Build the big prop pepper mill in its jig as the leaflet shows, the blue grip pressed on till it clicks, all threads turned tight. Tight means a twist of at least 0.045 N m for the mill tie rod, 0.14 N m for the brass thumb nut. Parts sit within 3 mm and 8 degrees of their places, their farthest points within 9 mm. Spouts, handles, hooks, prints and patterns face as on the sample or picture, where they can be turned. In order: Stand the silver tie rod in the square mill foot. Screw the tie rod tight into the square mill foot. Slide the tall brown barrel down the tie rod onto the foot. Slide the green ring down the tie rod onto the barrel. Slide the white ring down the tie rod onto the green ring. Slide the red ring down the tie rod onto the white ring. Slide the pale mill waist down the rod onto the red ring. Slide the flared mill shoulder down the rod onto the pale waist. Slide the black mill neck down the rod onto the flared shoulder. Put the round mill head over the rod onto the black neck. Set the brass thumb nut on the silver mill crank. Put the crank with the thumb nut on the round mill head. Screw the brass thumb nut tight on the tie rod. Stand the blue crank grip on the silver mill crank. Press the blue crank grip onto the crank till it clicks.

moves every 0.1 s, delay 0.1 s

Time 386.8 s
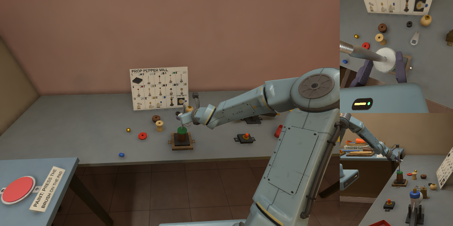C541 R522639400464558573590500544052e588556327

R500541500500499500500e512537525
R500530500
R500519500500500500514
R500508499
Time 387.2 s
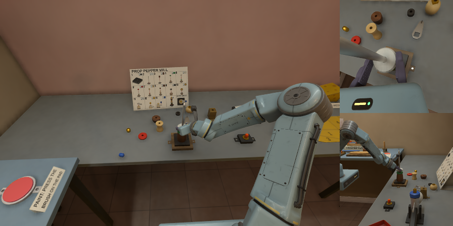C541 R522655400463558573589500545052e592569335

hold
hold
hold
hold
R507500489
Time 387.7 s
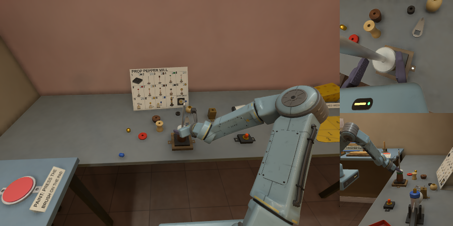C541 R522656400463558573589500545066e592569335

R513500478500500500506
R514500472
R508502473
R495504473500501500500
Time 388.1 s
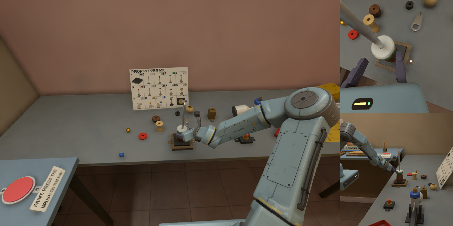C541 R527656391463557573589500545072e598568330

R481506475
R466508484500502499500
R457510493500503499500
R450511503499503500500
